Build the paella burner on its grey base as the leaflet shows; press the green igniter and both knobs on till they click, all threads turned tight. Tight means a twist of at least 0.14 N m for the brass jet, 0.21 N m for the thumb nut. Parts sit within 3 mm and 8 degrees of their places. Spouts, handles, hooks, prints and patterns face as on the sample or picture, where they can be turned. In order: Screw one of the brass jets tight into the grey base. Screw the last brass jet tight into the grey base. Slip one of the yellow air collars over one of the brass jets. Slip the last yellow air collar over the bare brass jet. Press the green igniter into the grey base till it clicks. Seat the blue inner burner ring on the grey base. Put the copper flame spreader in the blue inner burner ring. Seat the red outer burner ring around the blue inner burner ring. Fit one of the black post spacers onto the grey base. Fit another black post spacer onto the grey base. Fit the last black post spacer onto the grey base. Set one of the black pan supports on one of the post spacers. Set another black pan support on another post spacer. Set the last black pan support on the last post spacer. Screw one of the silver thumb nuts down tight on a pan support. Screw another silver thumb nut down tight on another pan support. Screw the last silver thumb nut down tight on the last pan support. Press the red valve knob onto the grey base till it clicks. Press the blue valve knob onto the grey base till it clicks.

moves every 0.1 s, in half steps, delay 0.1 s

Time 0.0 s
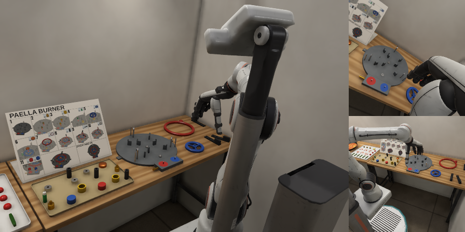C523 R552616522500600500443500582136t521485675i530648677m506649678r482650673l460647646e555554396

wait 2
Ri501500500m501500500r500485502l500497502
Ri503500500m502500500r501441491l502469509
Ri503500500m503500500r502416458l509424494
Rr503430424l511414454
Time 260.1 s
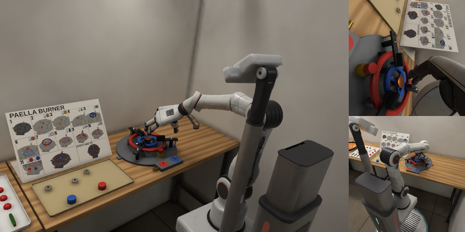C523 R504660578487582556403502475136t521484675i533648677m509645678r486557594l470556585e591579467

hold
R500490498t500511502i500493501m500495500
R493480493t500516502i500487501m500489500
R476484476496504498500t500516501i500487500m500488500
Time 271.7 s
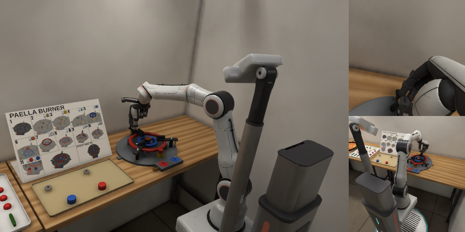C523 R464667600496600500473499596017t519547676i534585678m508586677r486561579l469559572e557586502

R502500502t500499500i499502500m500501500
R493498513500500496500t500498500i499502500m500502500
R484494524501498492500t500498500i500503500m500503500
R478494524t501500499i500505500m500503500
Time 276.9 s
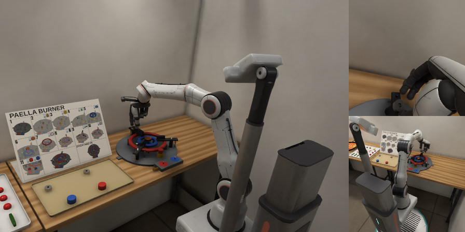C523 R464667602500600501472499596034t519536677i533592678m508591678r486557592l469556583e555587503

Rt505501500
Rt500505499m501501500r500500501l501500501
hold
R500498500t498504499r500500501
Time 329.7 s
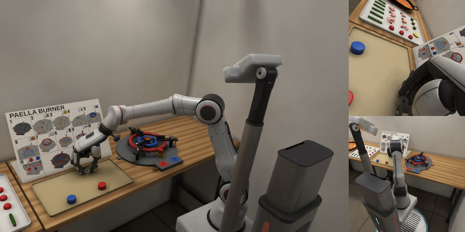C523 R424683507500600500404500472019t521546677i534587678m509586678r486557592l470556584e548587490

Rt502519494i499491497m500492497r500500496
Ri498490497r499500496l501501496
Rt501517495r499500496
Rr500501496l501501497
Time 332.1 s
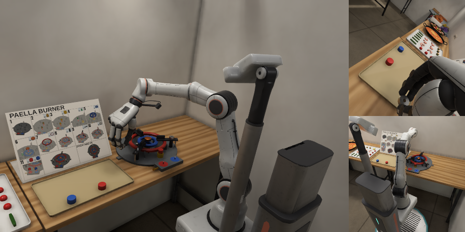C523 R463659535498600500440498420017t522548676i534587678m509586677r485560580l469559572e560584499

R569502548500470496500
R558506539499476494500
R543512530500480496500
R526518518500488496500
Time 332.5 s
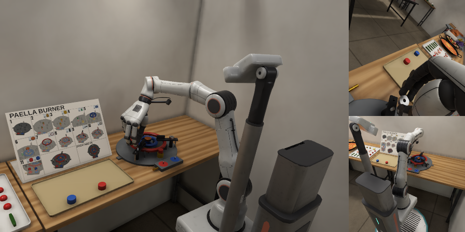C523 R475659543498600500454499411017t522548676i534587678m509586677r485560580l469559572e560585502

R513520507
R504514502
hold
hold
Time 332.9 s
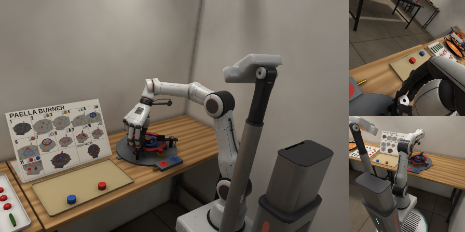C523 R477663544500600499457499410017t521548676i534587678m509586677r485560580l469559572e559586504

hold
R502504500
R502508502498500500500
R502512502
R502512500498500500500
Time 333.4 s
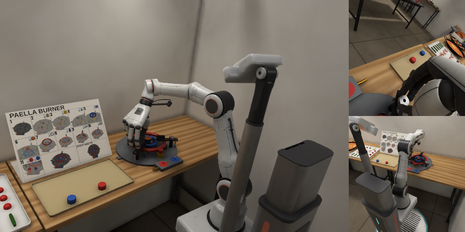C523 R477664544500600499457499410017t521548676i534587678m509586677r485560580l469559572e558587505

R502514498
R502518500500502500500
R502512500500518500500
R504502500500534500500
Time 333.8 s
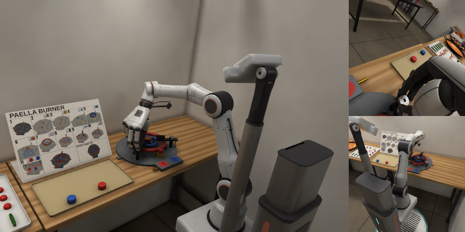C523 R476667544500600498457498410017t522548676i534586678m509585677r485560580l469559572e558587505

R504502500500542500500
R502502500502542500500
R502502500502526502500
hold
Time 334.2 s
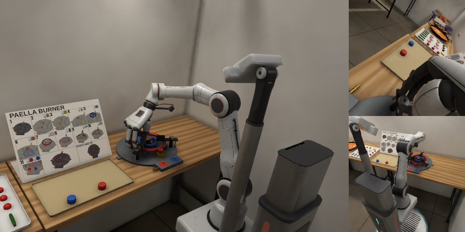C523 R477667544500600497433498425017t521548676i534586678m509585677r485560580l469559572e564584500

hold
Rt500512497i499493498m499494498r500501499
R502502502500502500500t500504499i500498499m500498499
Rt500499500i500501500m500501500r500499500
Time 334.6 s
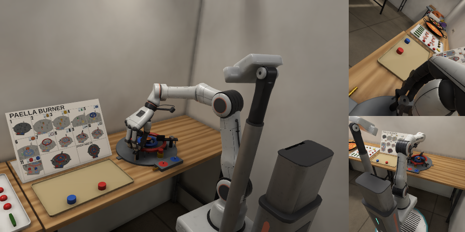C523 R477667544499600498430498428017t521547676i534587678m508585677r486561580l469559572e565583499

R502500498t500499500i500501500r500499500
R497498486504500500500t500498500i499502500m500502500
R491494473504498500500t500498500i499502500m500503500
R493494467t501499500i500505501m500503500
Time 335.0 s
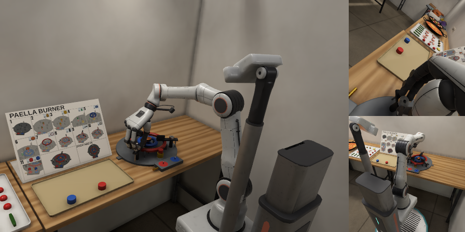C523 R476667543500600499430499429023t520542677i533586677m509587677r486559580l469559572e566583498

R497498468t502503499i501505501m500502500
R495498470t503509498i500501500
R487498471t502513497
R476496476t500516496
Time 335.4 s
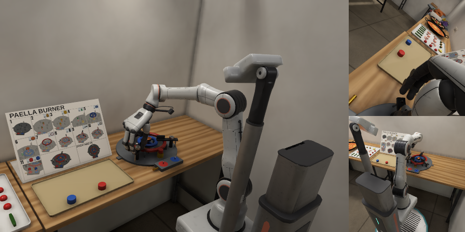C523 R475667538500600500430500428037t524532678i534591678m509590677r486559580l469559572e567582495

R469496487t496517496
R467498507t493513497l499500500
R472498521502498502500t490507498
R488498527t493502499
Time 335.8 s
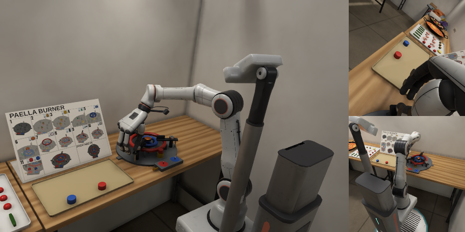C523 R468667537500600500430500428018t521551674i533591678m509590677r486559580l468559572e563583497

R503498528t498494502m500501500r500500504l501498503
R514498525t501491503r501499505l501499504
R522498518t503489503r500499504l501499503
R529498509t504488503r500499503l501500502
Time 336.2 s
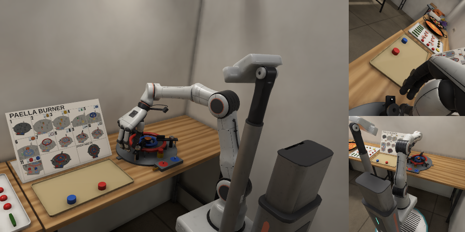C523 R469666542500600500431500428019t517550674i533591678m509591677r486559584l468558576e562584499

R530500501t506487503r499499503l501500502
R529502489t509489503l501500502
R524502482t510495502r500500503l501500502
R516500476t508501500l500499502
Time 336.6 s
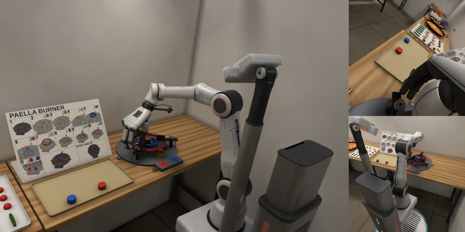C523 R474667542499600500431500428036t520534678i533591678m509591677r486558587l469557578e565583498

R506498473t505505499l500499502
R496498474t502507499
R488496475t500508499l501500501
R478498480t498510498
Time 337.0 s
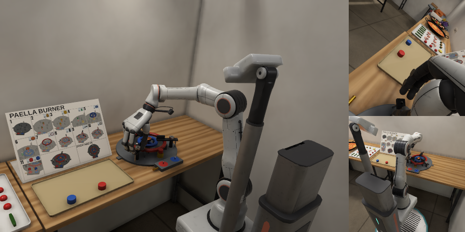C523 R475667537500600500431500428036t527533678i533591678m509591677r486558589l469556580e567582495

R473498490t495511498l501500500
R470500507t492510498
R472500521t489507499
R485498532t487501500
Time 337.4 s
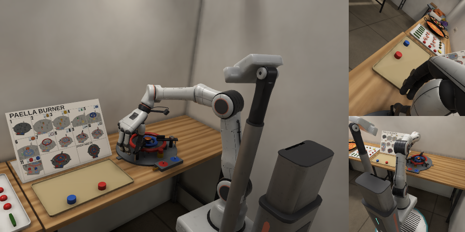C523 R469667536500600500430500428022t528548675i533591678m509591677r486558589l470557580e565582496

R503498534t491497500
R517500529t494493501
R524500520t497490502
R527500512t500489502
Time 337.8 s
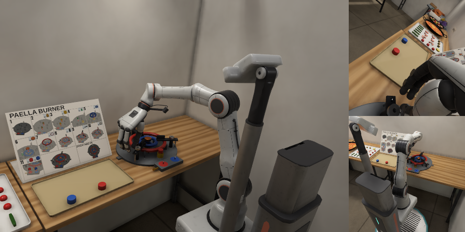C523 R469667542500600500431500428019t516551674i533591678m509591677r486558589l470557580e562584499

R528500501t503489503
R527500491t506491502
R523500484t509495502
R516500476t510500501
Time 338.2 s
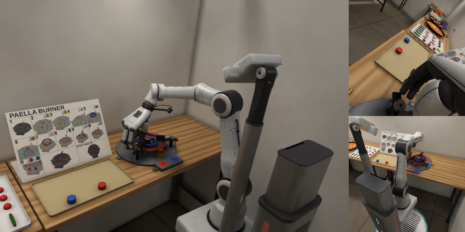C523 R474667542499600500431500428034t514536677i533591678m509591677r486558589l470557580e565583498

R506498473t509504500
R497498472t507508499
R487498473t505511498
R478498480t501513498
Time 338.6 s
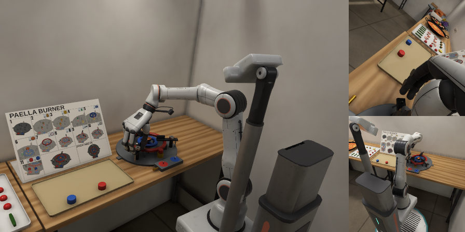C523 R475667537500600500430500428038t526532678i533591678m509591677r486558589l470557580e567582495

R471498489t498514497
R470498505t494511498
R474500520t490507498
R487498531t489502499
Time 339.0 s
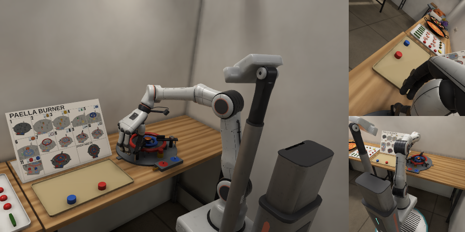C523 R469667536500600500430500428022t529548675i533591678m509591677r486558589l470557580e565582496

R501500532t491497500
R515500529t493494502
R524498520t495490503
R527498512t499488503
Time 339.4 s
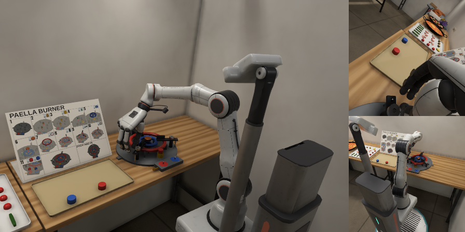C523 R469667542500600500431500428018t516552674i533591678m509591677r486558589l470557580e562584499

R528500503t503488503
R530502501t506489503
R528502503t509493502
R518500502t509498501
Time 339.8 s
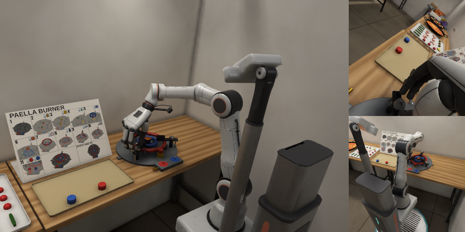C523 R474667543499600500431500428032t516538677i533591678m509591677r486558589l470557580e565583498

Rt505501500
Rt501504499i501500500
Rt499504499
R502498498t499503499
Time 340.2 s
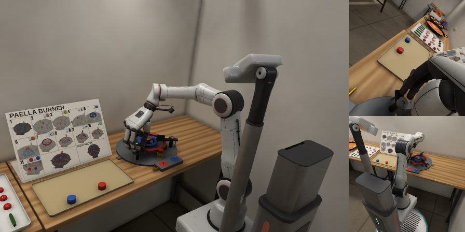C523 R476667543500600500431500428030t522539677i534591678m509591677r486558589l470557580e565583498

R503498490i500501500
R502500482
R502498474t500503499
R501498470t501505499
